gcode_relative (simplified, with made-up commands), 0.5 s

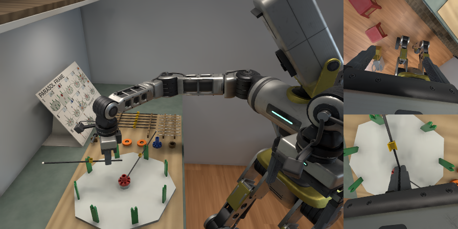R 570 -270 137, 8 -1 -100, -11 -99 0, 2. L 282 199 322, 0 0 -100, 0 -100 0, 110. Base. Camera 650 372 701, -38 -77 -52, -90 43 3

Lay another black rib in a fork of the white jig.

T1 G91 G1 X12.5 Y20.1 Z-53.6 A-0.3 B-1.0 C1.4 S0.3
